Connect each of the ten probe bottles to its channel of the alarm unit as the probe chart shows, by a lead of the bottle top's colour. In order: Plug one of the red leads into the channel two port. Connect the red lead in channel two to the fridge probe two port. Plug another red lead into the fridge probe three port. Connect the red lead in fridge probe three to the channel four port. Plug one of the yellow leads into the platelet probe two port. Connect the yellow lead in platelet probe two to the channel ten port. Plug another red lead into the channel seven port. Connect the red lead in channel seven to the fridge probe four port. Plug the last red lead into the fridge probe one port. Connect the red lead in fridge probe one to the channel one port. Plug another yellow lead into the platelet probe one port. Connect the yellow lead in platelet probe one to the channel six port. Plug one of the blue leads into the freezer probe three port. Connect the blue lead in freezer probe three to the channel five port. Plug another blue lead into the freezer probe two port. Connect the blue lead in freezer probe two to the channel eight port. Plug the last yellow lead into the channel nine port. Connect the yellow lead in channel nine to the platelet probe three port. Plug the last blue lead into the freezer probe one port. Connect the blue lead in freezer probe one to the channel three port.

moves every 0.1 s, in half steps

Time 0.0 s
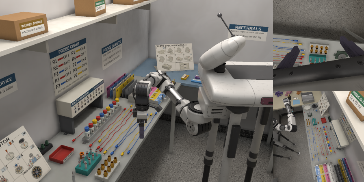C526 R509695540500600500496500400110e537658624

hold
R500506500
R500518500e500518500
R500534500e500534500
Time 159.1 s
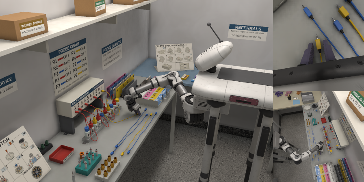C526 R506770716538586534567500426026e569689701

hold
hold
hold
hold
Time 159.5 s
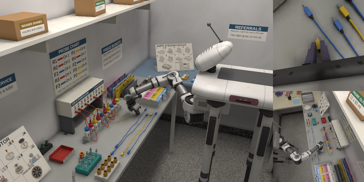C526 R505770716537586534567500426011e569689701

hold
R499488496
R495462491500498500500
R485434488500484500500
R474418486500462500500
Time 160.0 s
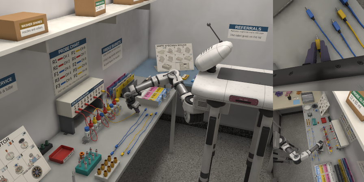C526 R504762715535587535571500429011e569685700

R463416483500446500500e514470493
R454422482500440500500e515488499
R448428484500438500500e510490499
R444432483503438501500e505502502
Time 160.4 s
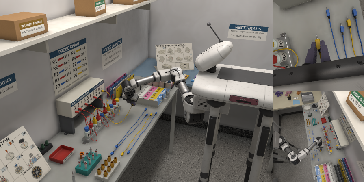C526 R494745711518587547594500465011e572680698

R439436483501440502500e503502501
R435440482500440500500e497500499
R432442481500438500500e493516504
R430446480501438502500e489520506
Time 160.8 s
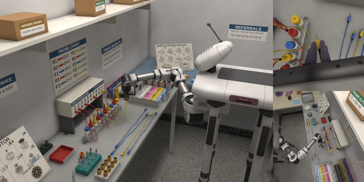C526 R481732707495587550599499510011e572682699

R428450480501440502500e487508500
R426452476501440502500
R426458475501438502500
R421462474501438502500
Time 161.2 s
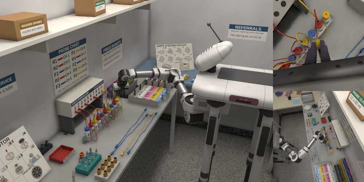C526 R467723702476587544588500548011e568683698

R419468473500438500500
R418478471500440500500
R419490468501444502500
R422504470501450502500
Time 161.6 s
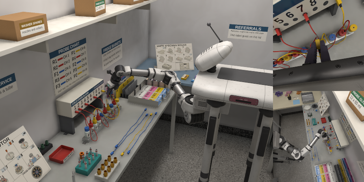C526 R449717696460587529558500582011e559686696

R430526475501464502500
R439550483501482502500
R451558493
R463548502
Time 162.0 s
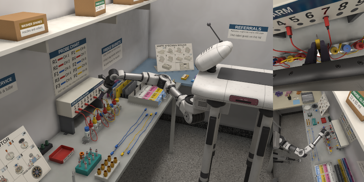C526 R434726692454587519539500592011e549693694

R477530506
R491512503
hold
R500500500
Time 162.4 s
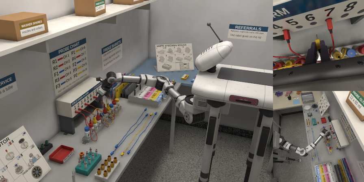C526 R431729692454586520539500592011e546695693

hold
R498500501
R494500502
R491500503
R489500504
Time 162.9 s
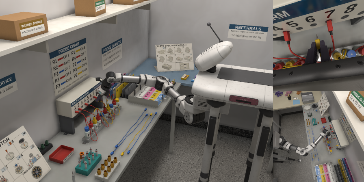C526 R430729693454586520539500592011e545695692

R489500504
R489500504
R489500504
R489500504
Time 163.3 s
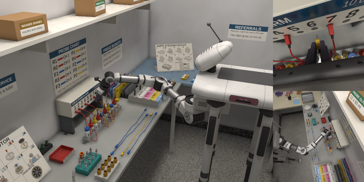C526 R427729694454586520539500592011e543695691

R488500502
R489500504
R489500504
R491500503
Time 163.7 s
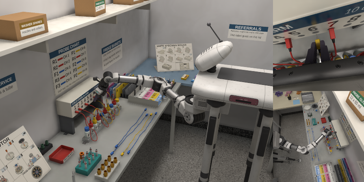C526 R425730695454586520539500592011e541696689

R491500503
R489500504
R489500506
R487502506
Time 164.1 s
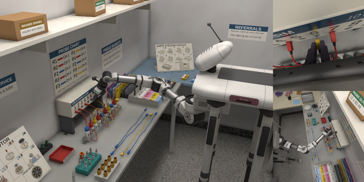C526 R423729695454586519539500592011e539696688

R486502507
R487502506
R486502507
R482502508
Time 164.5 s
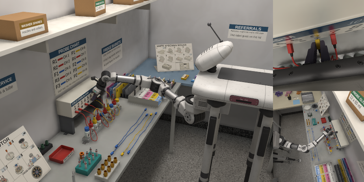C526 R421729696455587519539500592011e537696686

R480502511
R482502508
R477502512
R498504501501500502500
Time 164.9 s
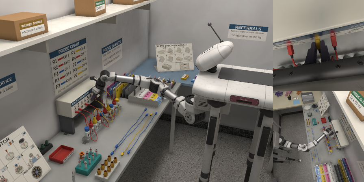C526 R421729696456588519539500592011e535696684

R500504500501500504500
hold
hold
hold
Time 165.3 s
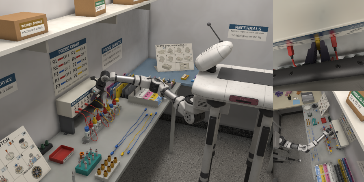C526 R420729696454587519539500592011e536696686

hold
R500500500500500500500
hold
hold
hold
R500502500500500500515
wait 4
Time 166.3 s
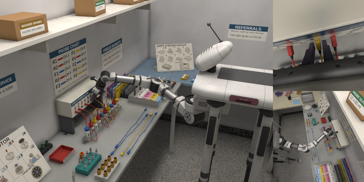C526 R420729696454587519539500592026e536696686

hold
R504492499
R513470495
R527448493502496499500
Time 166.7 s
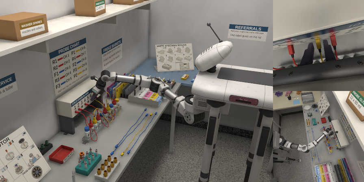C526 R421727696454587519539500592026e537695686

R542432494504488494500
R559432501506480487500
R577448514507470478500
R593470530510462473500
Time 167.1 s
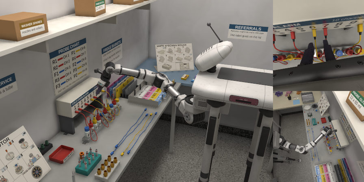C526 R434714696459590517525493597026e544687689

R605488542513458470500
R614502550514454468500
R617512551512454468500
R615520554512454466500
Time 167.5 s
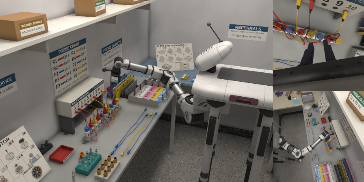C526 R457713706474595515490482598026e559684696

R614530554514454466500
R613538552514452466500
R610546551514452466500
R608552550514454468500
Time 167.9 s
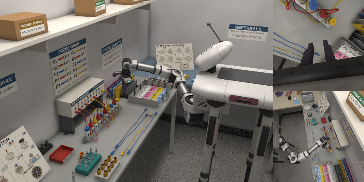C526 R481720717492598519453479586026e574685701

R605560547514454468500
R599568542512454466500
R594576540512454466500
R589582537514456468500
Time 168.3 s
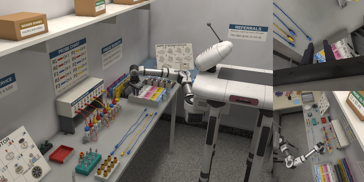C526 R503735726507595529422487562026e588688704

R581590532513456470500
R568594527510462473500e547532507
R551590521507478483500
R532580512
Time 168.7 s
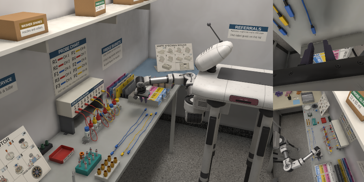C526 R518754732516591539408499539026e599694705

R517562507502498499500
R508542504
hold
R499504498
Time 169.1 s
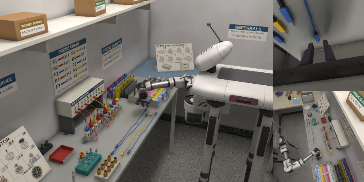C526 R520764733516590540407499538026e601698706

hold
R500500500
R500506500497500499500
R501522497
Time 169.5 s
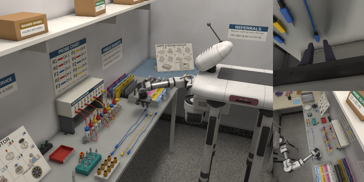C526 R520764733516590540407500538026e600699706

R501534496499502498500
R499532498499502498500
R500524500
hold
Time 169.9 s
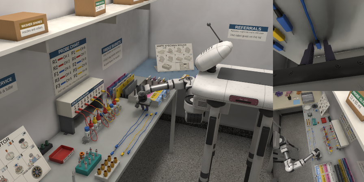C526 R520770733518590539408501539026e599701706

hold
R500504500500500500474
hold
hold
hold
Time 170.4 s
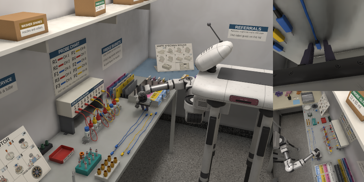C526 R520771733517590539408501539026e599701706

hold
hold
R501496497498500501500
R496470493497502503500
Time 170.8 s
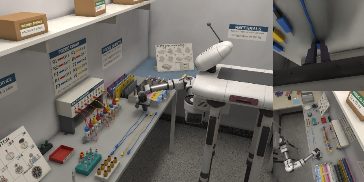C526 R520770732517590539408501539011e599701706

R487442487493508511500
R480426479486520526500
R476426474478528539500e539508497
R469430470475530544500
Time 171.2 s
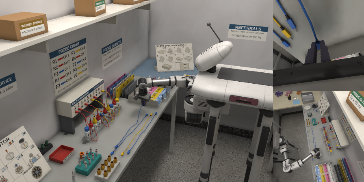C526 R516756728505596528414489551011e604699706

R462434464475532544500
R457440460475532544500
R452444457475532544500
R447450457473532545500
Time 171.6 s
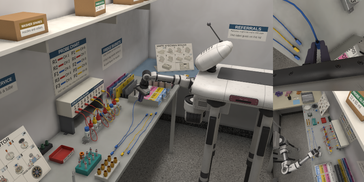C526 R507743720477597513436475572011e609704705

R443456456474532547500
R439462457476532546500
R436466461475530544500
R430472463475530544500
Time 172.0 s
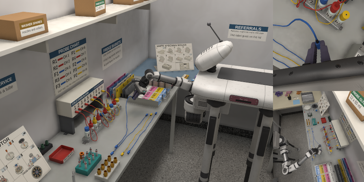C526 R494735711448585505464473589011e611712706

R425478466476532546500
R423482471476532546500
R420486477476532546500
R416490484476532546500
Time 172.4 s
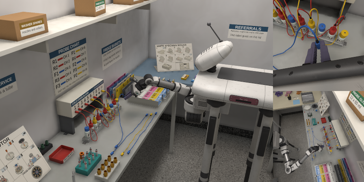C526 R477731705424565507495484598011e607723706

R415494493477530544500
R412500509480524534500
R415508525487518523500
R433520538496510512500
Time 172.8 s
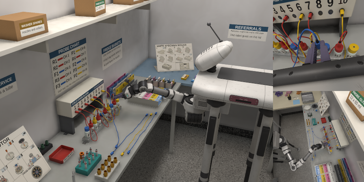C526 R458731706412545514515499599011e595736705

R457532542
R479540532
R493538517500500500500
R500522506
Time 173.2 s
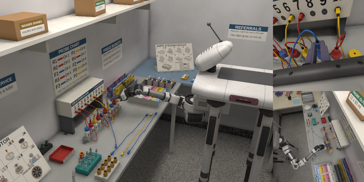C526 R452738712411543515516500599011e591740704

hold
hold
hold
R500502500
R499506496501500497500
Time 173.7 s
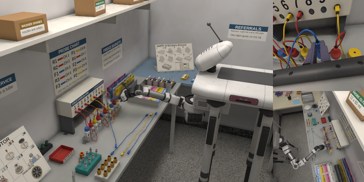C526 R453739712411543515516500599011e592740704

R498508494501500496500
R497510492500500494500
R499510496
R499510498
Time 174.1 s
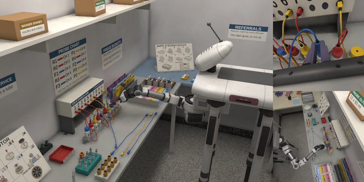C526 R452741711413546515516499599011e591740704

R500512500
R500512500
R500514500
R500516500
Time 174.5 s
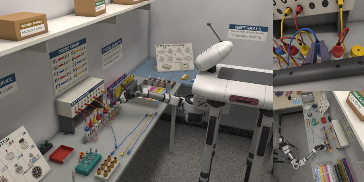C526 R452742711412545515516499599011e591741704

R501520502
R501518502
R501522502
R499526503
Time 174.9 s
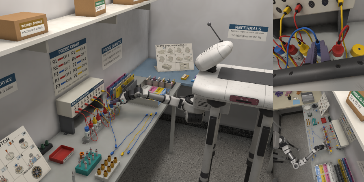C526 R452744711412544515516499599011e591743703

R498530501
R498526501
R499530503
R499536503
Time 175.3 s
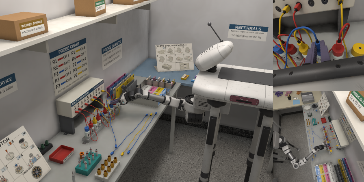C526 R452745711411543515516498599011e592745703

R496504501500500500500
R496504501499500498500
hold
hold
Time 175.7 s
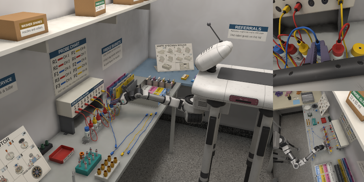C526 R452745711411543515516499599011e592745703

hold
hold
R500502500
hold
hold
hold
R500500500
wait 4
R500500500500500500510
R500500500500500500509
hold
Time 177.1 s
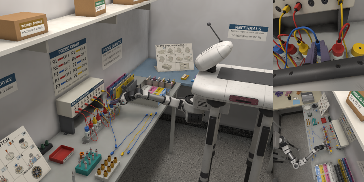C526 R452745711411543515516499599011e592745703

hold
hold
hold
R512492498
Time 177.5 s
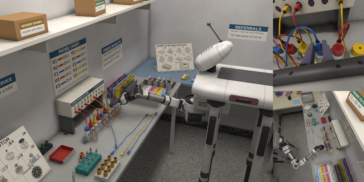C526 R452745711411543515516499599020e592745703

R534478495
R552464486501490497500
R562458472504476494500
R557462451508462491500
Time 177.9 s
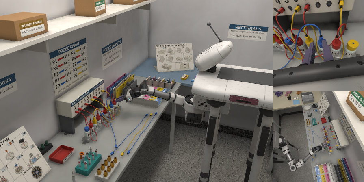C526 R464737707411545506505496600020e601740704

R538472426509452489500
R518484405511446488500
R503496391512442485500
R497504385512440485500
